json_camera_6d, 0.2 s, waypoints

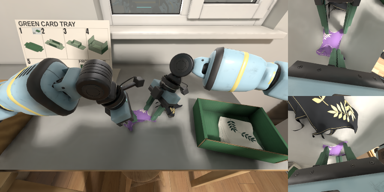R 26 65 434, -46 78 43, 49 62 -61, 45. L -39 82 404, 34 57 75, 27 71 -65, 2. Base. Head 0 46. Camera 1153, 0 -70 -71
{"right": {"position": [0.026, 0.065, 0.434], "rotation": [0.739, 0.069, 0.671, 0.494, 0.622, -0.608], "gripper": 0.045}, "left": {"position": [-0.039, 0.082, 0.404], "rotation": [0.903, -0.421, -0.086, 0.267, 0.707, -0.655], "gripper": 0.002}, "base": [0.000, 0.000, 0.000], "head": [-0.001, 0.799]}

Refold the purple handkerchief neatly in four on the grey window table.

{"right": {"position": [0.026, 0.077, 0.448], "rotation": [0.750, 0.060, 0.659, 0.494, 0.612, -0.618], "gripper": 0.046}, "left": {"position": [-0.045, 0.082, 0.405], "rotation": [0.904, -0.419, -0.080, 0.268, 0.705, -0.657], "gripper": 0.000}, "base": [0.000, 0.000, 0.000], "head": [-0.001, 0.798]}
